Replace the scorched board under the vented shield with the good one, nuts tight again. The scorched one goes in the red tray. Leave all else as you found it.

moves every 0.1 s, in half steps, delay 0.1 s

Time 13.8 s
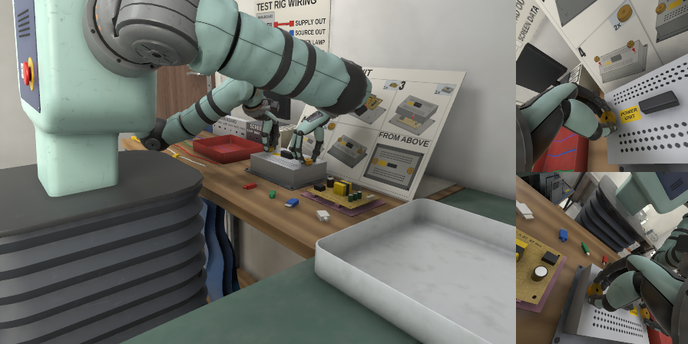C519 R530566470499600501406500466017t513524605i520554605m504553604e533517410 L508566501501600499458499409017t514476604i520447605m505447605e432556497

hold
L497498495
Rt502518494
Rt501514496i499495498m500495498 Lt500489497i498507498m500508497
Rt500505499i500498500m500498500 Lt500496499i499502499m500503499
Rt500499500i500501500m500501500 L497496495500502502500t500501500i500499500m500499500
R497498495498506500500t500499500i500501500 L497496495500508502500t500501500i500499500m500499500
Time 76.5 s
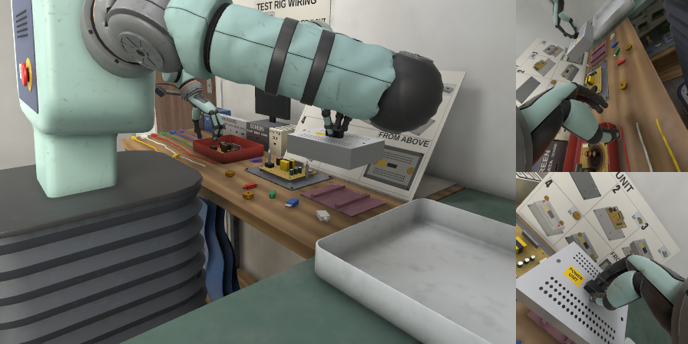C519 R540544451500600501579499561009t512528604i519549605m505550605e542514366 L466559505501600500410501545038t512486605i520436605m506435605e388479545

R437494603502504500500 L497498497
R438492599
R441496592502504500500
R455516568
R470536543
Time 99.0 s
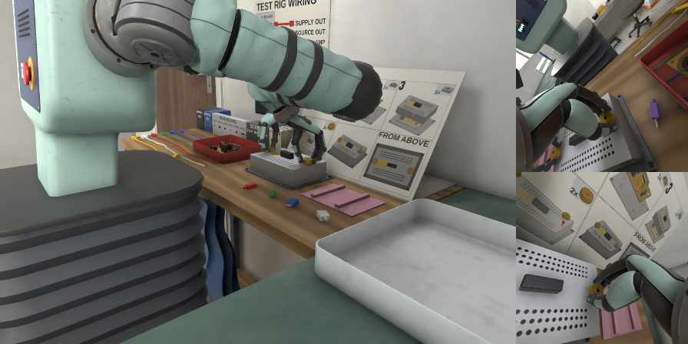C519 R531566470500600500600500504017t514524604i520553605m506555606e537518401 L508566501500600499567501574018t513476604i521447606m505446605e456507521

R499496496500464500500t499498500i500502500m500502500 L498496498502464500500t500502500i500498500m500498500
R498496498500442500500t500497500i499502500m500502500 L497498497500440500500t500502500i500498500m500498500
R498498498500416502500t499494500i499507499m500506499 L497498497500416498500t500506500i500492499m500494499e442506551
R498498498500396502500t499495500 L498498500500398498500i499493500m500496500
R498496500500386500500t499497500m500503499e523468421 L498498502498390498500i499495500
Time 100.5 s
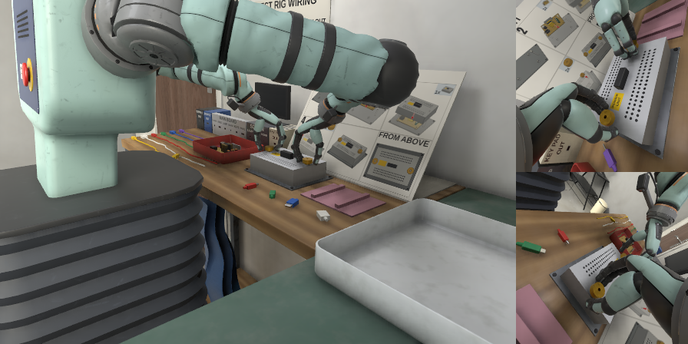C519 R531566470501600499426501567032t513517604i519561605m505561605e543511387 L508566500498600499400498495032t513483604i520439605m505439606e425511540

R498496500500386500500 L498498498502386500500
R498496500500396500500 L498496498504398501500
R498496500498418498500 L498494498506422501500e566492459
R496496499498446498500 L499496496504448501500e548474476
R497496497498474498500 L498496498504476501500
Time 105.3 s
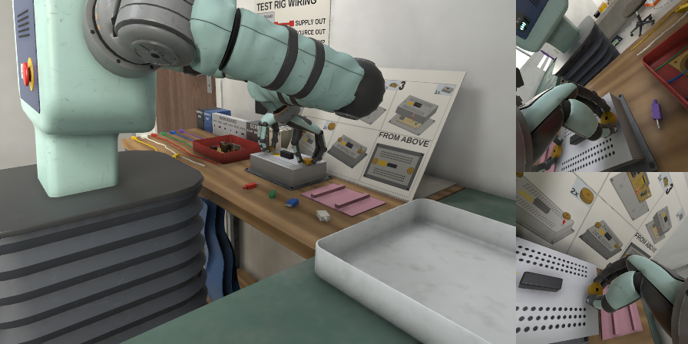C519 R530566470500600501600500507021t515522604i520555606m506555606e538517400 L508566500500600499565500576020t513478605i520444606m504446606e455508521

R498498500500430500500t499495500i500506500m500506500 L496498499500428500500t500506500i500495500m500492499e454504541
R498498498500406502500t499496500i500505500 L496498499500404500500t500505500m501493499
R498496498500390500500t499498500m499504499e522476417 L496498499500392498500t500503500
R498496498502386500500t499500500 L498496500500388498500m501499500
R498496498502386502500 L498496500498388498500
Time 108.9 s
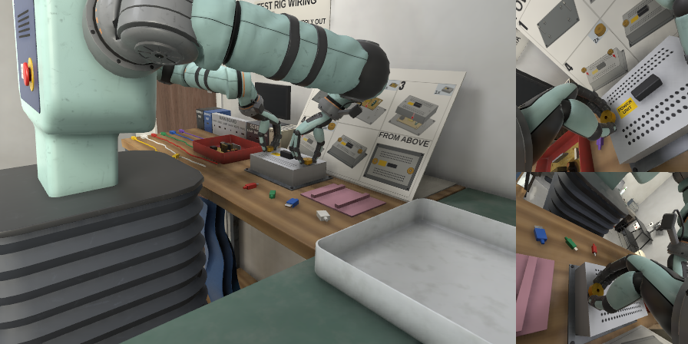C519 R530566470501600499401501516017t511523604i520553605m505554604e540510399 L508566500499600500419499441017t513476604i520447605m505447604e433515536

R499496496502610500500 L497498497496612499500i498511497m500507497
R499498496502606500500 L497498497496608499500
R499498496502604500500 L496498499498602500500
R499496496502600500500 L498498500498598500500
R497498495500600500500e497514485 L500498500498602500500
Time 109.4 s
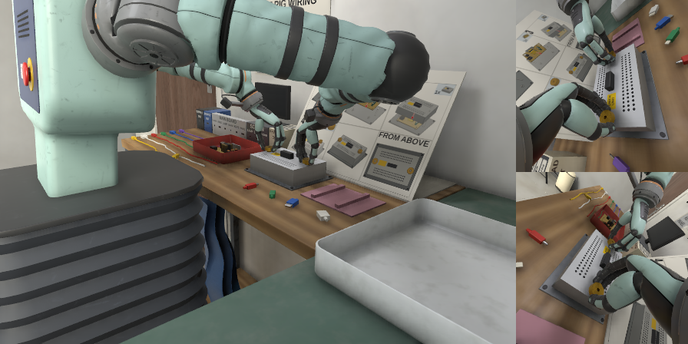C519 R531566470500600499464501593017t512525604i521553605m506554605e545507378 L508566500499600501409499540017t512475604i520446606m505445605e423505542

R497498497500608498500i497490497m499492497 L498496500498608502500
R498496498502614498500 L498496498498612502500
R498496500502616498500 L498498498498614502500
R498496498500616498500 L497496497500614500500
R498496498499616496500 L497496497500614500500
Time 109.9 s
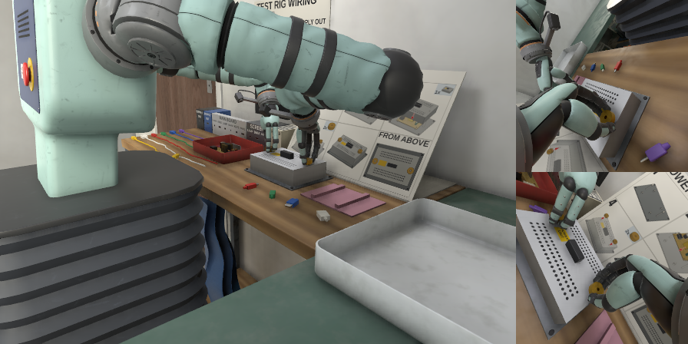C519 R530566470498600500562501579016t514525604i521554606m505554605e543514382 L508566501500600500488500599017t512475604i520446606m505446605e437510535

R498496498499604496500 L497496497502604500500
R498496500499580496500 L497496497502580500500
R498496500498552498500t499515495i498489496e491480553 L497496497502552500500
R498494498498524498500 L497496497504524501500
hold
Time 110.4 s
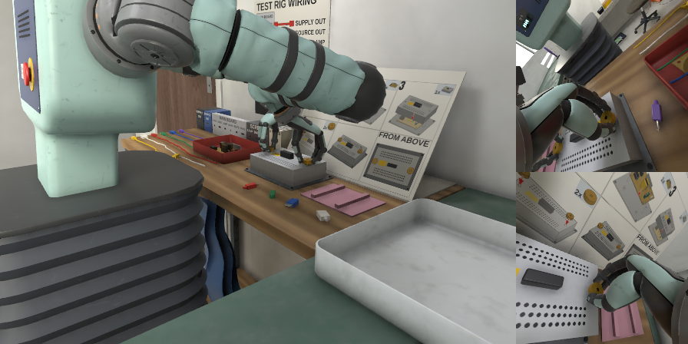C519 R530566470499600501600500507016t515525604i521554605m505553604e538517400 L508566500500600498566501576017t512476604i520447606m505447605e455509521

hold
Rt500513496i498492498m500495498 Lt502486496i499508497m500505498
R498496498500498500500t500505499i499497499m500498499 Lt501495499i499503499m500502499
R498496498500492500500t500499500i500501500m500501500 L496496499502492500500t500501500i500499500m500499500
R498496498500484500500t500499500i500501500 L496496499502484500500t500501500i500499500
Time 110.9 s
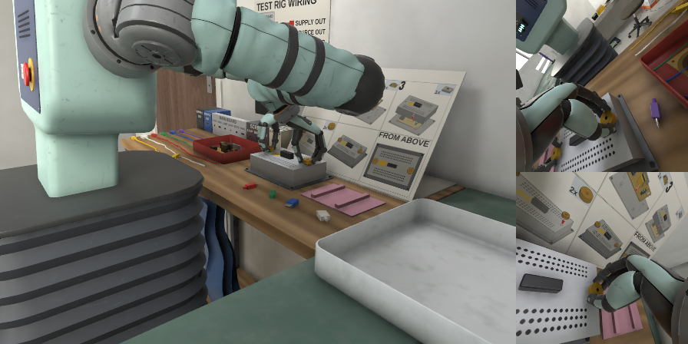C519 R531566470500600500600500505017t514524604i521554605m504553605e538516402 L508566500500600500567500574018t512477605i520447606m505447605e456508521

R498496498500464500500t500498500i500501500m500502500 L498496500500464500500t500501500i500498500m500498500
R498496498500442500500t500498500i500502500m500503500 L498498500500442500500t500501500i500497500m500498500e465502531
R497498497500418500500t499495500i500506500m500506500 L496498499500416500500t500504500i500494500m500495500
R496498499500396500500 L496498499500396498500t501505500i500494500m500494500
R496496499500388500500i499504500m501504500 L498496500500388498500t501503500
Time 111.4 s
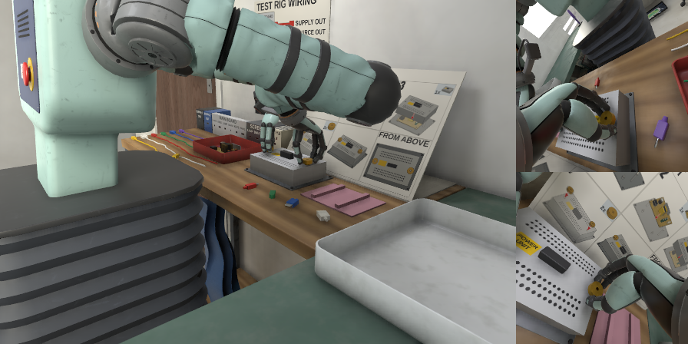C519 R530566470499600499583501555026t514520604i521559605m504558605e540517391 L508566500499600501519500598026t512481605i520442606m505442605e447509528

R498496498502386500500t499499500e518460434 L498496502498386498500
R500496498502390502500 L498496500498390498500
R500496498502394502500t499500500 L498496500498394498500e447466529
R500496498502400502500e506472499 L498498500498400498500
R502494500502404502500 L497496497498406498500e477484511
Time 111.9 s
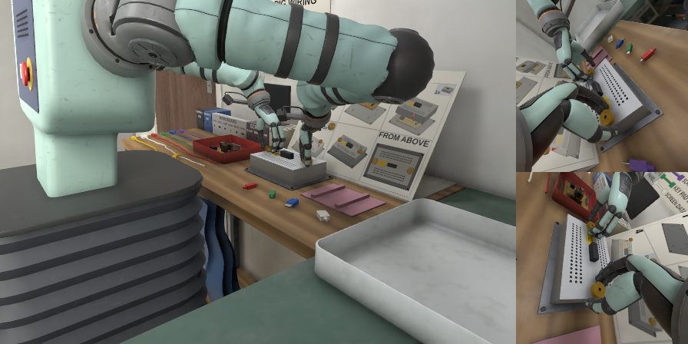C519 R530566470501600498494502600031t513518604i520561605m505561605e545507377 L508566501499600501425498566032t512483605i520439606m505439605e427506541

R502496502502404502500 L497498495500404500500e484528501
R500496502502398502500 L499496496500396498500
R496496499499392504500 L500496498501392496500
R496496499500388502500 L500496498503388497500
R496496499500388502500 L500494498502386498500
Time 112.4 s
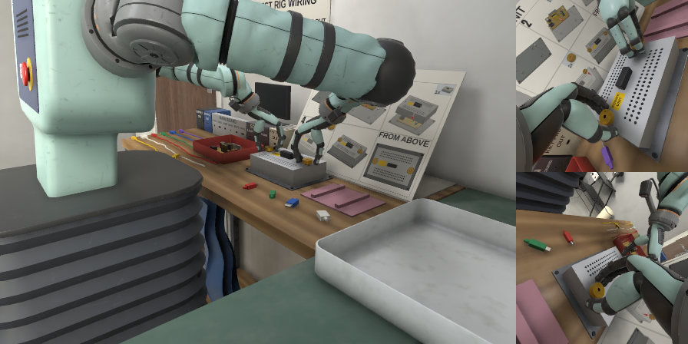C519 R531566470500600500414500552031t513518604i520561605m505561605e543510387 L508566500499600499403498476032t512483605i520439606m505439605e425510540

R498496500498386500500 L500494498502386498500
R498496500498394500500 L500496498504396499500e578510451
R496494501498416500500 L498496498504418499500
R496494499498444498500 L499494496504444501500
R497496497498474498500 L499496496504472501500
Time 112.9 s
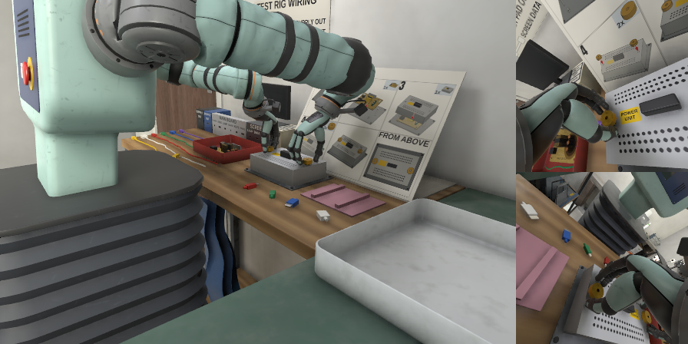C519 R531566470499600500407499463031t513518604i520561605m505561605e535509411 L508566500501600499460499408032t512483605i520439606m505439605e442515530

hold
L498496498
R498496500
hold
Rt500504500i500495500m500497501 Lt500494500i500506500m500504500
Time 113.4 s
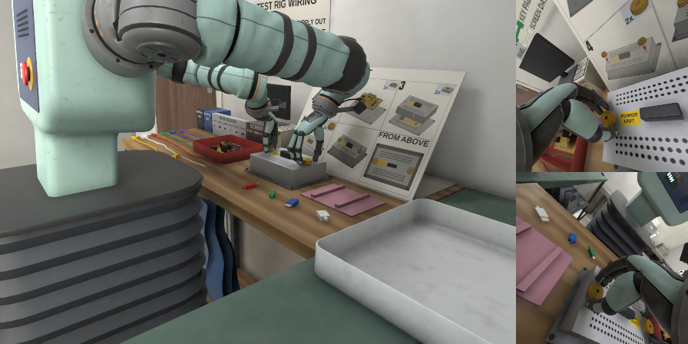C519 R530566470500600500410500457031t513518604i520561605m505561605e534508414 L508566500500600501467501405032t512483605i520439606m505439605e445514528

Rt500505500m500496501 Lt500493500m500505500
Ri500495500m500496500 Li500507500
Rt500504500i500494500m500494500 L498498500498502502500t500495500i500507500m500505500
Rt500499500i500494500m500494500 Lt500500499m500505500
R498498498500502498500i500494500m500495500 L496496499500502500500i499501499m500505500
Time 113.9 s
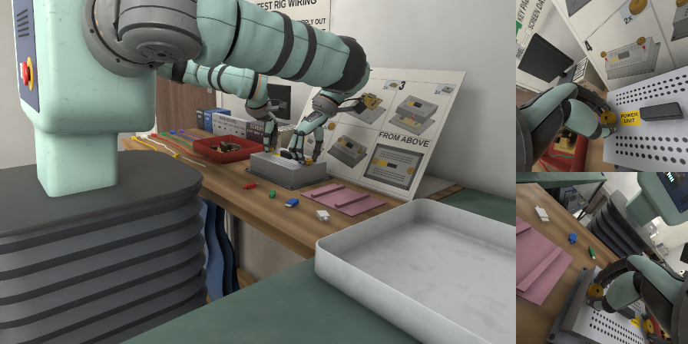C519 R531566470500600500410500457021t513522605i520554606m505555605e534508414 L508566500499600500467500406020t512477605i521446606m505444605e445514528

R498498498500504498500t500502499i500498499m500499499 L497496497500504500500t500496499i499504499m500501500
R498498498500508500500t500510498i499496498m500496498 L498498498500506500500t501488497i499508497m500502498
R498498498500518500500t501516496i498493497m500493497 L498498498500516500500t501482496i498512497m500506497
R498496498500536500500t501518495i498491497m499492496 L498496498500536500500t502481494i498513496m500508496
R498496500500560500500 L498496498500560500500m500507497
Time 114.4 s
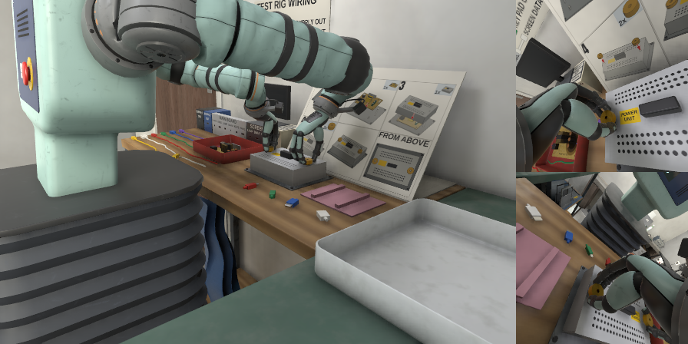C519 R531566470501600500405500468017t512523604i520552605m506554605e535509412 L508566500499600500457499410017t513476604i521447606m505446605e444515529

R498496500502588500500m499491496e530508427 L496498499498588500500
R498496498502606500500t502516495m500491497 L496498499498606500500
R498498498502612500500 L498498498500614498500e431472542
R500498498502612500500 L498498498498614498500
R500498498502610500500 L496498499498610500500
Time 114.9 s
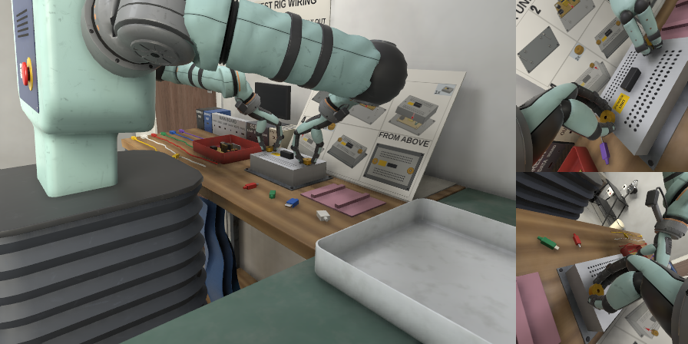C519 R530566470501600499416501555016t512524604i520552605m505554605e542510392 L508566500499600501402499479016t512475604i521447606m505445605e427513538

R500498498502604500500 L496498499498604502500
R501498496502598500500 L498496500498598500500
R499498496500596500500 L500496500498596500500t504484495m500509497
R497498495500600500500e494524489 L500498500498600502500
R499498496502608498500 L498498500498608502500
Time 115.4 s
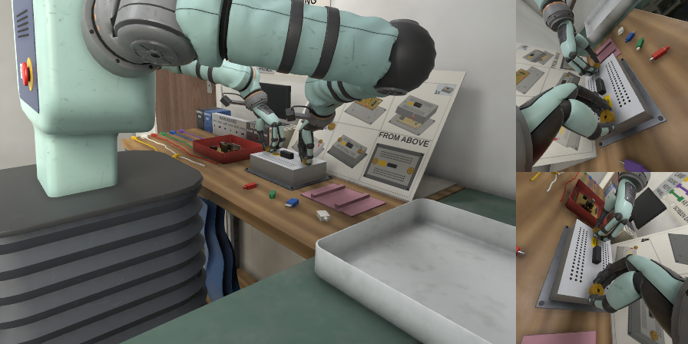C519 R530566470499600498498502600016t512525604i520552605m506554606e545505377 L508566501499600502428499569016t512474604i522447606m505445605e425505542

R501498496502614498500 L498496498498614502500
R500498498500616498500 L497496495498614502500
R500496498498616498500 L497496495500614500500
R499496496498616498500 L497496497500614500500
R499496496499598496500e478510583 L497496497502598502500
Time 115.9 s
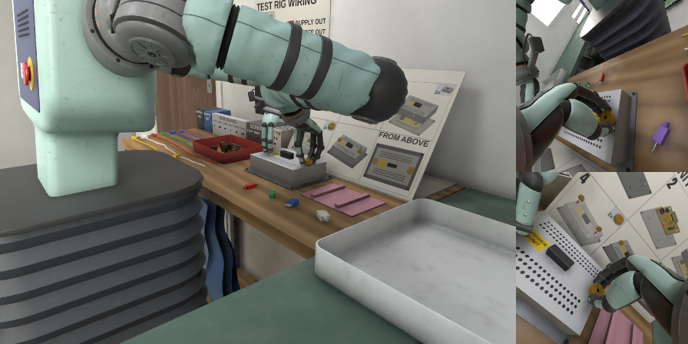C519 R530566470498600500587502549016t514525604i520553605m506554605e541516387 L508566501501600500527500596016t512475604i521447606m505445605e443510531

R498496498497572495500e485486568 L497496497502574500500
R498496498497544497500 L497496497502544500500t505483495
R497496497498516498500
Lt505485495i497510496m500507497
Lt504482494i497511496
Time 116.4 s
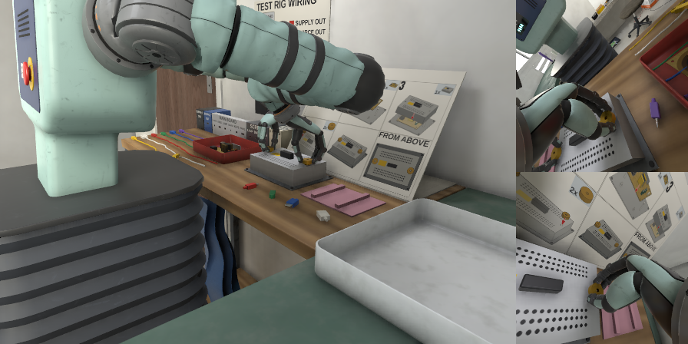C519 R531566470500600501600500504016t514524604i520553605m506553605e538515402 L508566500500600499568500574016t512476604i521448606m505446605e455508521

Rt499514496m499492497 Lt504484495i497510496
Rt499506499i499496499m500496499 Lt502493498i499505499m500503499
Rt500499500i500501500m501500500 Lt500501500i501500500m500499500
R497496495500496500500m500501500 L497496497500496500500t500501500i501499500
R497496495500490500500t500499500i500502500m500502500 L498496498500490500500t500501500i500498500m500498500
R498496498500470500500t500498500i500502500m500502500 L498496500500470500500t501502500i500498500m500498500
R498498498500448500500t500496500i500503500m500504500 L496498499500448500500t501504500i500496500m500496500
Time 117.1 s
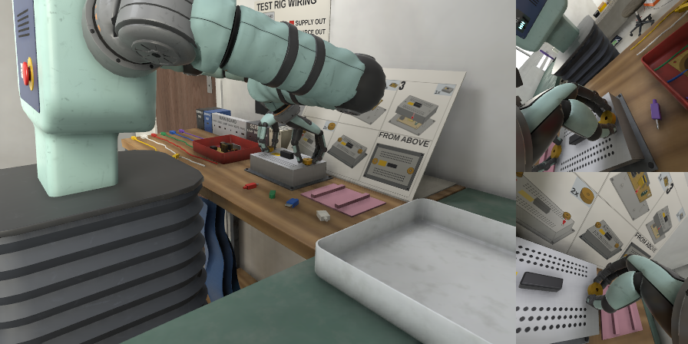C519 R530566470500600501600500507020t515522604i520555606m506555606e538515401 L508566500500600500565500576020t512478605i522446606m505444605e455508521

R498498498500424500500t499494500i500506500m500505500e517500438 L497498497500424500500t501506500i499491499m500494500
R498498500500400500500t499496500 L498498498500402500500t500504500i499494499m500496500
R498498500500388500500t499499500 L498496500500390498500t500502500e418504558
R498496498500384500500 L498496502500386498500i499500500
R498496498502388500500 L498496500498390498500
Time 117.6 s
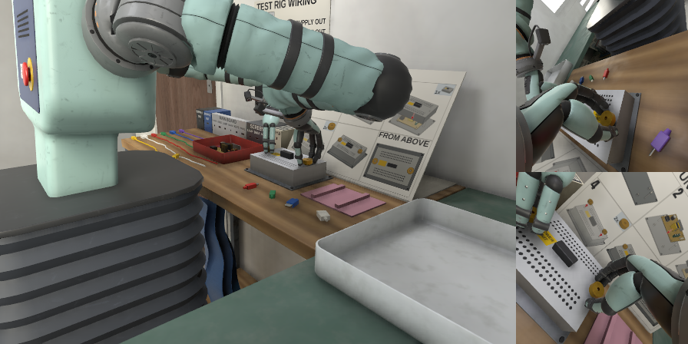C519 R530566470499600499567501574031t514517604i520561606m506561606e543514384 L508566500499600501493499600032t513483605i521438605m505439605e439510534

R500496498502392502500t499500500m500500499 L498496500498394498500
R502496498502396502500 L498498500498398498500
R502494500504402501500i500499500 L497498497498404498500
R502494502504404501500 L497498495498406498500e483512502
R500494502502400502500 L497496495500400498500
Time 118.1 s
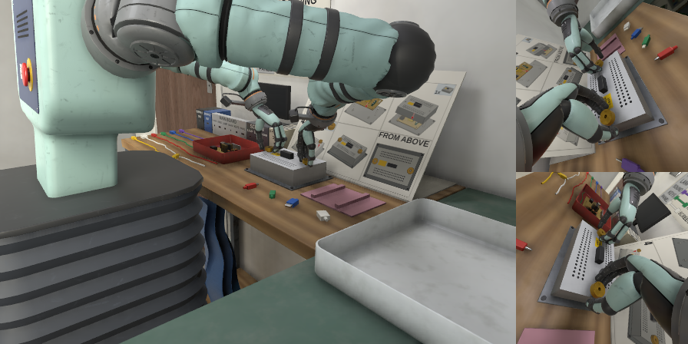C519 R530566470501600499473501596031t513517604i520562606m506561605e545505378 L508566501499600501412498548032t513483605i520439605m505439605e424504542

R498496500500394502500 L498494498500394498500
R498496500500388502500 L500496498502390498500
R498496502500386500500 L502496498502386498500
R498496502500386500500 L500496498502386498500
R498496500500390500500 L498496498504390499500
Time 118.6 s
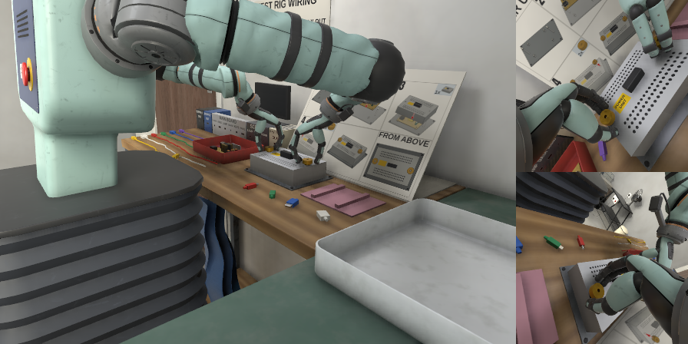C519 R531566470500600500404500528031t513517604i520561606m506561605e541510396 L508566500499600498413498451032t513483605i520439605m505439605e430513537

R498496500500410500500 L498494498506412501500
R498496500498434498500 L499494496504436501500
R496496499498464498500 L501496496504464501500
hold
hold
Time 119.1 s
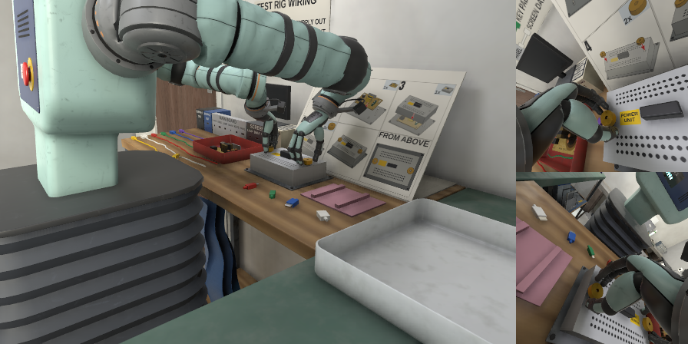C519 R530566470500600500409500459031t513517604i520561606m506561605e534508414 L508566500500600499465499406032t513483605i520439605m505439605e445515528

R498496498500498500500
hold
hold
Rt500503500i500496500m500498500 Lt500497500i500503500m500502500
Rt500505500i500494500m500496500 Lt500494500i500505500m500504500
